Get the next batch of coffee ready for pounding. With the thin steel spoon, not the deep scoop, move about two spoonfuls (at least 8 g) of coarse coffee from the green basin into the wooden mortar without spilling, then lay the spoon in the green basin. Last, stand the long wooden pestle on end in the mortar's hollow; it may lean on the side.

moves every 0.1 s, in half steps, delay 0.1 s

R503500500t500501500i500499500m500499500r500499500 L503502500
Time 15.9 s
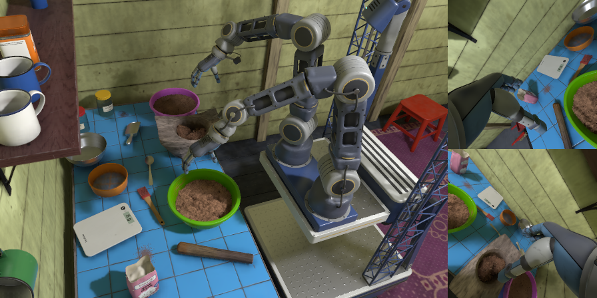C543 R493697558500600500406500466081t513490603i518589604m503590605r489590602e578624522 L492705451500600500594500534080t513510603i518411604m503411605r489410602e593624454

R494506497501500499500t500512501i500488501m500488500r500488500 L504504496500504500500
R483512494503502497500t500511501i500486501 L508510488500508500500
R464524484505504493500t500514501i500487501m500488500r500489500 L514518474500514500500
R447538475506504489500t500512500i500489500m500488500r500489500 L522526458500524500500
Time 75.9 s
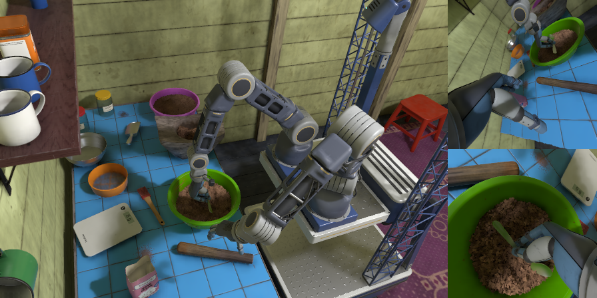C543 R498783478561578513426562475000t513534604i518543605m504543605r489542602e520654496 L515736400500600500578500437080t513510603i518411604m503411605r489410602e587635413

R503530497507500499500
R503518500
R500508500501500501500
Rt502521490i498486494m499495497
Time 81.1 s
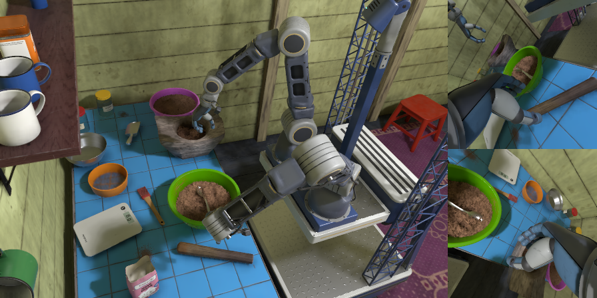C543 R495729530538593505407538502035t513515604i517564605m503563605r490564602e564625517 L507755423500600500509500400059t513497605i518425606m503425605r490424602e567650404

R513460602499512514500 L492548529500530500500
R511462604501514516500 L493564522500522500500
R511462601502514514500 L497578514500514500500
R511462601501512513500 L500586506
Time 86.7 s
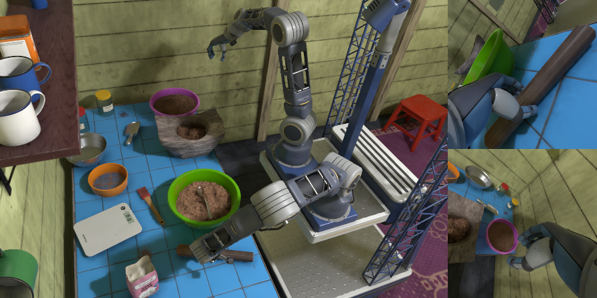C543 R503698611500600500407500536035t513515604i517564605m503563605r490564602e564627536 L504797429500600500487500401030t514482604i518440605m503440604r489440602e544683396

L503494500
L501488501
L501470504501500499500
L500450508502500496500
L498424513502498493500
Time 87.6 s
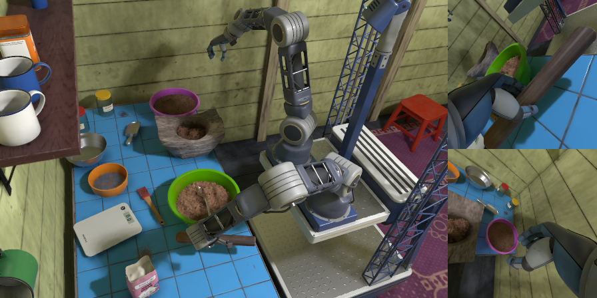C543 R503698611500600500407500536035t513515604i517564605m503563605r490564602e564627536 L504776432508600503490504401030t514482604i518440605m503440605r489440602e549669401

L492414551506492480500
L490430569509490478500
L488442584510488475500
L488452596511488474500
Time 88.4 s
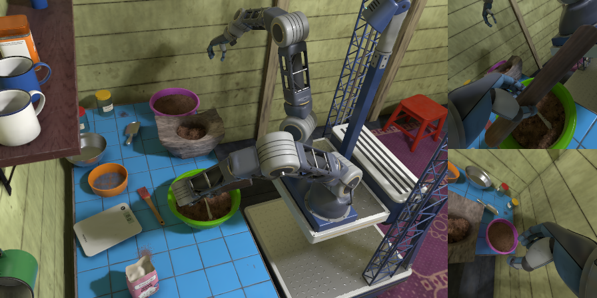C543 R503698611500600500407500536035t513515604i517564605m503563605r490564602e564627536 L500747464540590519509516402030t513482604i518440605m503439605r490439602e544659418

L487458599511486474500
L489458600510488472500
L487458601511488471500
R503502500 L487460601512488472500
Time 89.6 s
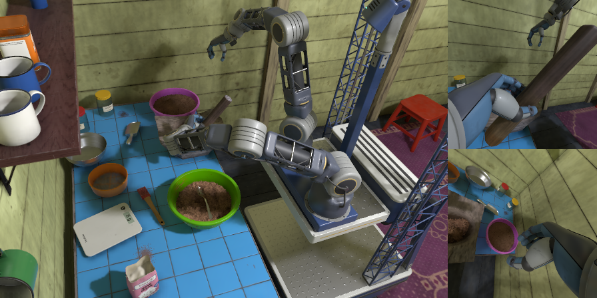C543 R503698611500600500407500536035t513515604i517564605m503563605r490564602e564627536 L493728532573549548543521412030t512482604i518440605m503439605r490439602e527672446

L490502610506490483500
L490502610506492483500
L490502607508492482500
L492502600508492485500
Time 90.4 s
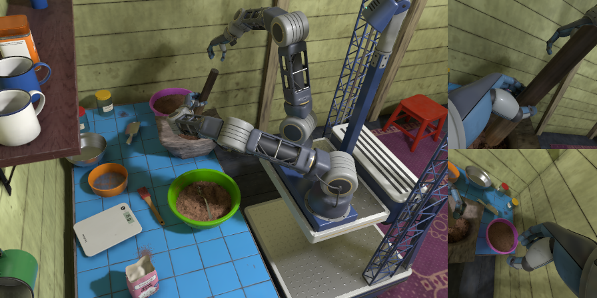C543 R503698611500600500407500536035t513515604i517564605m503563605r490564602e564627536 L488728575576527559557516419030t512482604i518440605m503439605r490439603e522692474

hold
L504498499500500500500
L504498499
L504500499
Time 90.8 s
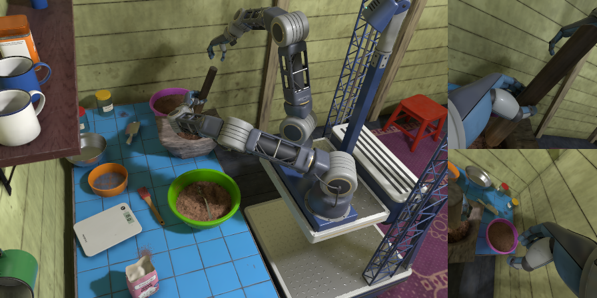C543 R503698611500600500407500536035t513515604i517564605m503563605r490564602e564627536 L488728578576525560558516420030t513482604i518440605m503439605r490439603e522693476

L504510499
L507522499
L510542499
L513560499499500499500
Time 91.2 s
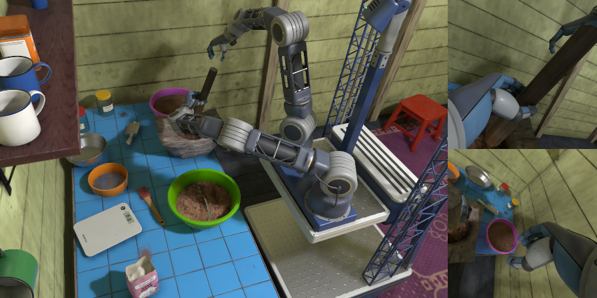C543 R503698611500600500407500536035t513515604i517564605m503563605r490564602e564627536 L489730578576525560558516420030t513482604i518440605m503439605r490439603e521694476

L511568500
L511568500
L508558500
L504548499499498501500
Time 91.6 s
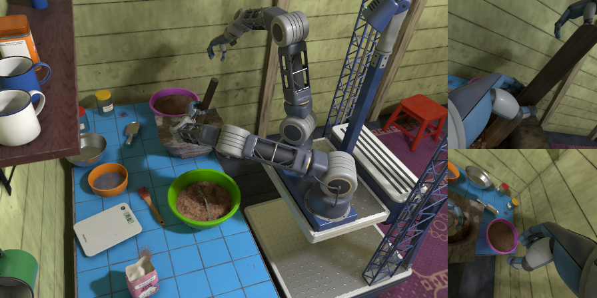C543 R503698611500600500407500536035t513515604i517564605m503563605r490564602e564627536 L490744578576525560558515420030t513482604i518440605m503439605r490439603e520703477

L499536499
L494532497
L494528497
L496528498500500503500
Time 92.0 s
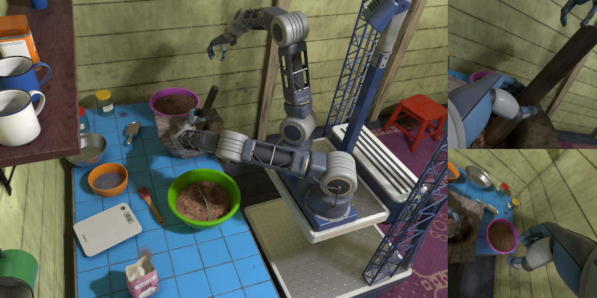C543 R503698611500600500407500536035t513515604i517564605m503563605r490564602e564627536 L490753578576526560558515420030t513482604i518440605m503439605r490439603e520709478

L500526500500500506500
L504526499498500510500
L510522499498500518500
L518518499496500525500
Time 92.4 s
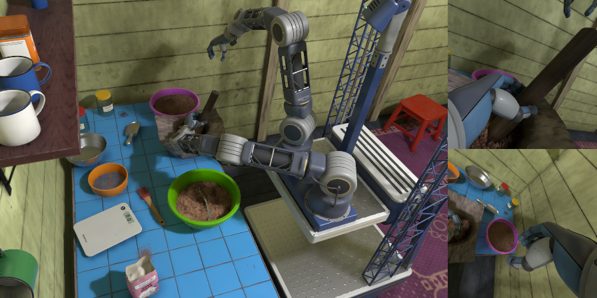C543 R503698611500600500407500536035t513515604i517564605m503563605r490564602e564627536 L489759578574529560558517420030t513482604i518440605m504439605r490439602e520713479

L523512501496500528500e497482497
L520510501496500528500
L514510501498500521500
L507506499498500513500
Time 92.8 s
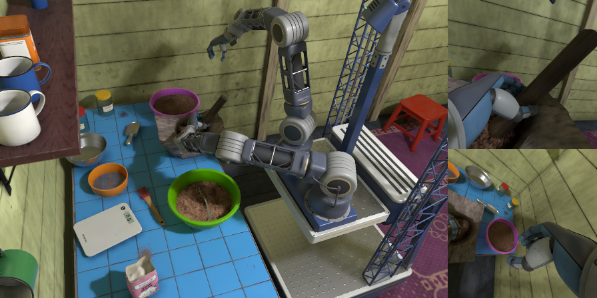C543 R503698611500600500407500536035t513515604i517564605m503563605r490564602e564628536 L492763578567545559553526419030t513482604i518440605m504439605r490439602e520708478

L504502499
hold
hold
hold
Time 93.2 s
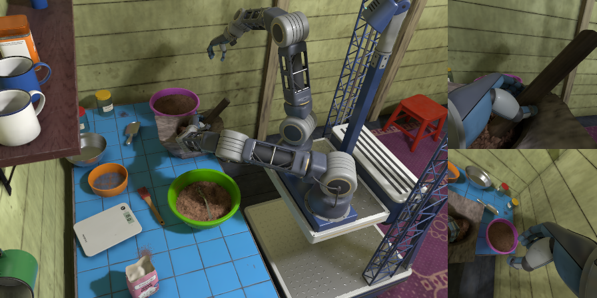C543 R503698611500600500407500536035t513515604i517564605m503563605r490564602e564628536 L493764578564550558551528419030t513482604i518440605m504439605r490439602e520707477

hold
hold
hold
L503500497
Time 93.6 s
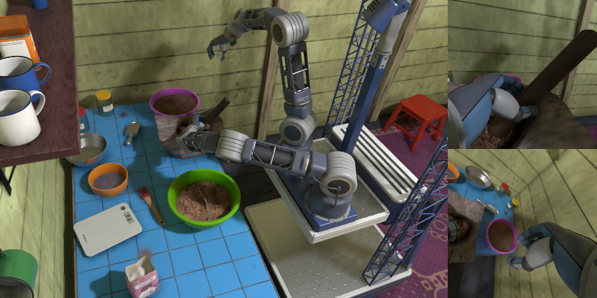C543 R503698611500600500407500536035t513515604i517564605m503563605r490564602e564628536 L493763578565549558551528419030t513482604i518440605m504439605r490439602e520707477

hold
hold
hold
hold
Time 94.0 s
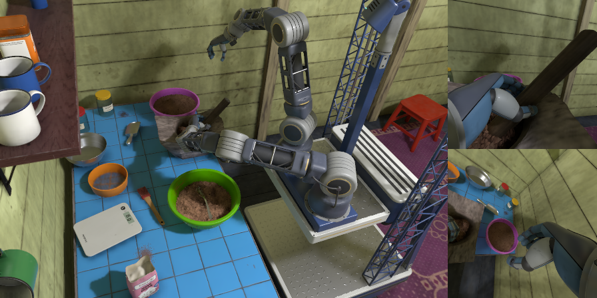C543 R503698611500600500407500536035t513515604i517564605m503563605r490564602e564628536 L493764578565549558551528419030t513482604i518440605m504439605r490439602e520707477

hold
hold
hold
hold
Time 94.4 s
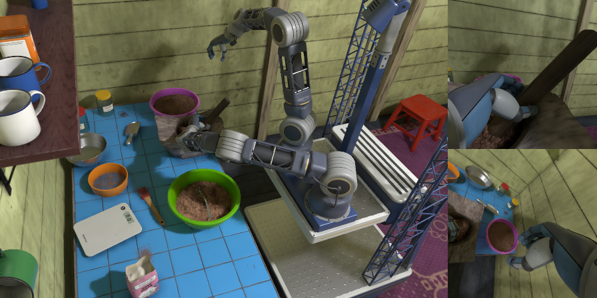C543 R503698611500600500407500536035t513515604i517564605m503563605r490564602e564628536 L493764578565549558551528419030t513482604i518440605m504439605r490439602e520707477

hold
hold
hold
hold
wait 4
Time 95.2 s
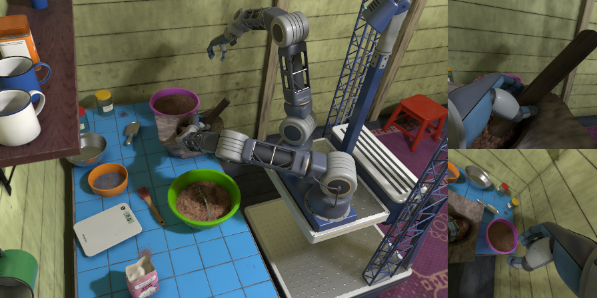C543 R503698611500600500407500536035t513515604i517564605m503563605r490564602e564628536 L493764578565549558551528419030t513482604i518440605m504439605r490439602e520707477

hold
hold
hold
hold
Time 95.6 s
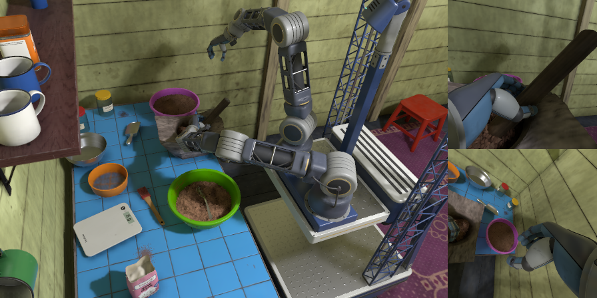C543 R503698611500600500407500536035t513515604i517564605m503563605r490564602e564628536 L493764578565549558551528419030t513482604i518440605m504439605r490439602e520707477

hold
hold
hold
hold
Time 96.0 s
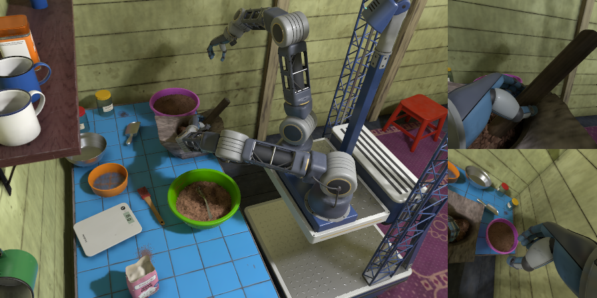C543 R503698611500600500407500536035t513515604i517564605m503563605r490564602e564628536 L493764578565549558551528419030t513482604i518440605m504439605r490439602e520707477

hold
hold
hold
hold
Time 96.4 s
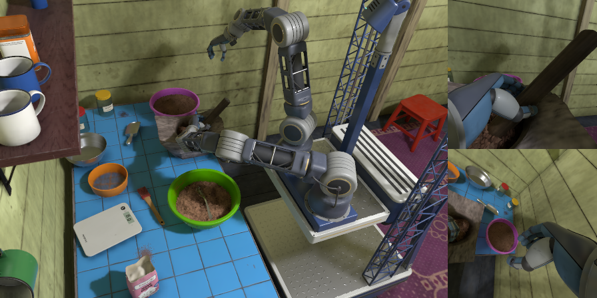C543 R503698611500600500407500536035t513515604i517564605m503563605r490564602e564628536 L493764578565549558551528419030t513482604i518440605m504439605r490439602e520707477

hold
hold
hold
hold
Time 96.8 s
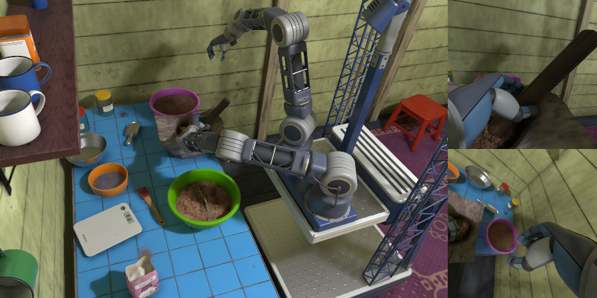C543 R503698611500600500407500536035t513515604i517564605m503563605r490564602e564628536 L493764578565549558551528419030t513482604i518440605m504439605r490439602e520707477

hold
hold
hold
hold
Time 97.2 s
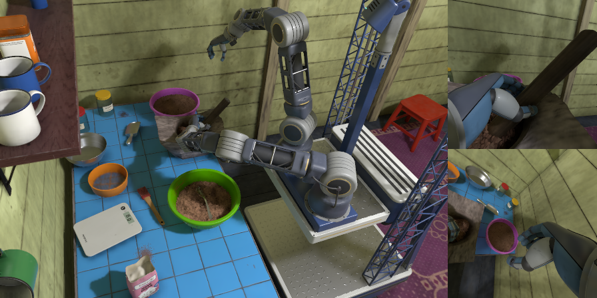C543 R503698611500600500407500536035t513515604i517564605m503563605r490564602e564628536 L493764578565549558551528419030t513482604i518440605m504439605r490439602e520707477

hold
hold
hold
hold
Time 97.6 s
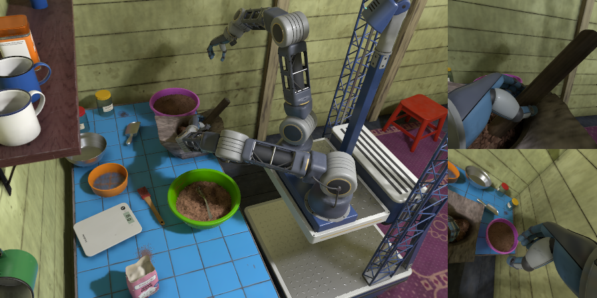C543 R503698611500600500407500536035t513515604i517564605m503563605r490564602e564628536 L493764578565549558551528419030t513482604i518440605m504439605r490439602e520707477

hold
hold
hold
hold
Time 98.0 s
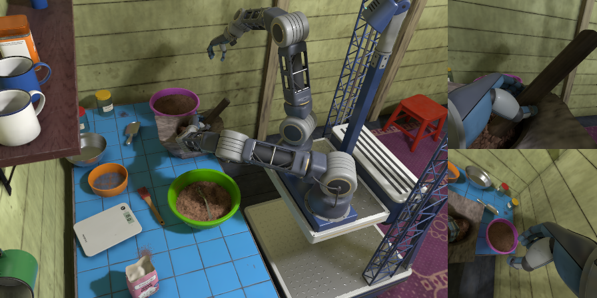C543 R503698611500600500407500536035t513515604i517564605m503563605r490564602e564628536 L493764578565549558551528419030t513482604i518440605m504439605r490439602e520707477

hold
hold
hold
hold
hold
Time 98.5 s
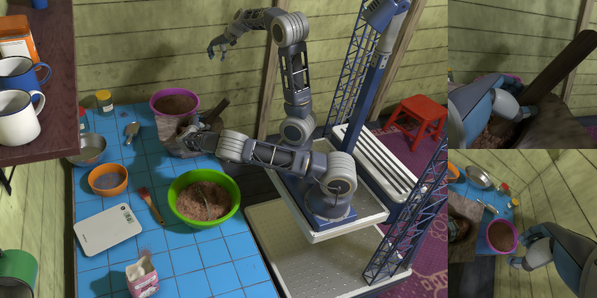C543 R503698611500600500407500536035t513515604i517564605m503563605r490564602e564628536 L493764578565549558551528419030t513482604i518440605m504439605r490439602e520707477

hold
hold
hold
hold
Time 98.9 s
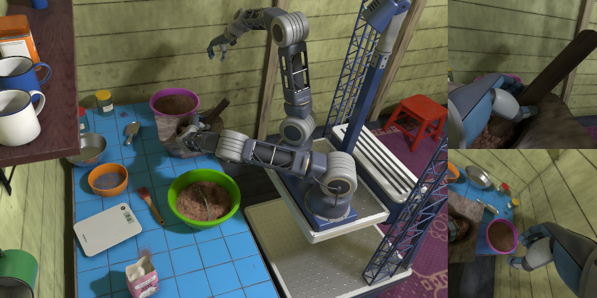C543 R503698611500600500407500536035t513515604i517564605m503563605r490564602e564628536 L493764578565549558551528419030t513482604i518440605m504439605r490439602e520707477

hold
Lt501476493i498513496m501507498r500504499
Lt500498500i500501500m500501500r500501500
Lt500502500i500498500m500498500r500498500
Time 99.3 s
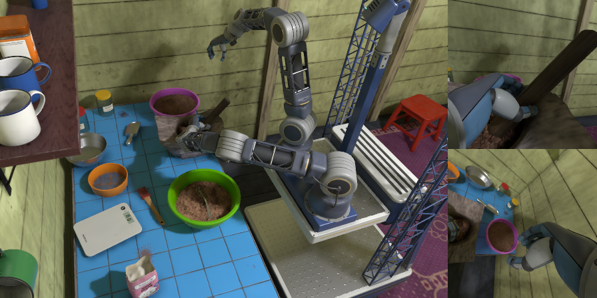C543 R503698611500600500407500536035t513515604i517564605m503563605r490564602e564628536 L493764578565549558551528419030t513483604i518440605m504439605r490439602e520707477

Lt500503499i501496500m500496500r500496500
Lt501508499i501490500m500490500r500492500
Lt500511499i500488500m500488500r500489500
Lt500507500i500493500m500493500r500493500
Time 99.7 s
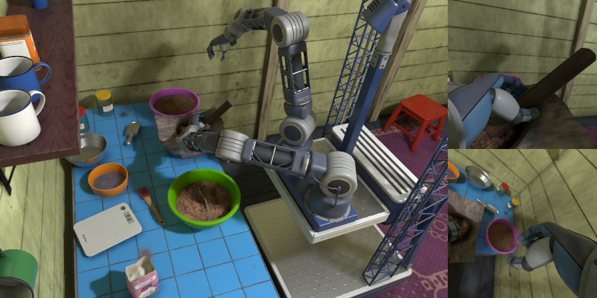C543 R503698611500600500407500536035t513515604i517564605m503563605r490564602e564628536 L493763578565549558552528419043t513489604i519433605m504433605r490433602e520707477

Lt499502501i499498500m500498500
hold
Lt500498500
Lt500499500
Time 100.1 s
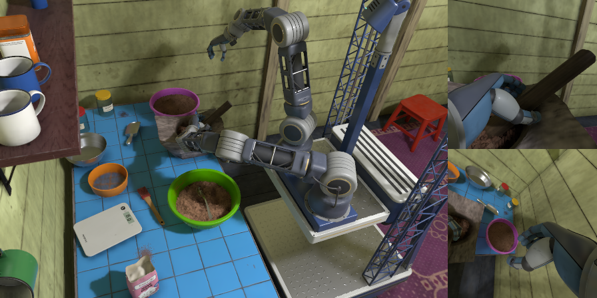C543 R503698611500600500407500536035t513515604i517564605m503563605r490564602e564628536 L493763578565549558552528419052t512494605i518429605m504428605r490428602e520707477

hold
L500498497
L495494491
L486488485
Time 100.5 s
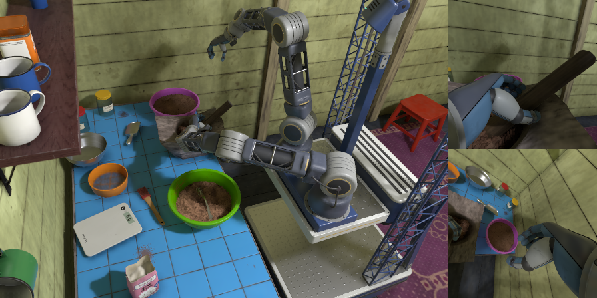C543 R503698611500600500407500536035t513515604i517564605m503563605r490564602e564628536 L493763578565549558552528419052t512493604i518429605m504428605r490428602e520707477

L481482479
L477476475
L473466471
L470454470
